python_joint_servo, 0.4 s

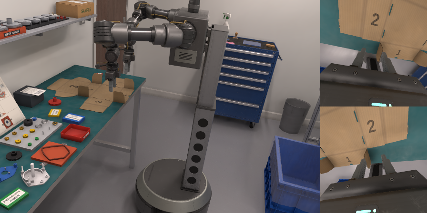R joints 93 23 -115 114 -61 -7 -2, 445 -138 113, 0 11 -99, 0 -99 -11, 45. L joints 92 30 -114 116 -62 -7 -7, 444 177 113, 0 -11 -99, 0 -99 11, 45. Torso joints 851. Base. Camera -39 1702 791, 11 -89 -44, -98 -17 11
right.servo_j([1.615, 0.405, -1.999, 1.984, -1.065, -0.117, -0.041])
right.gripper.move(0.045)
left.servo_j([1.604, 0.518, -1.985, 2.018, -1.085, -0.128, -0.120])
left.gripper.move(0.045)
torso.move(0.851)
base.move(0.000, 0.000, 0.000)

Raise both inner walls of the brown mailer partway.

right.servo_j([1.617, 0.536, -2.040, 1.803, -1.040, -0.031, -0.334])
left.servo_j([1.604, 0.633, -2.017, 1.804, -1.065, -0.030, -0.426])
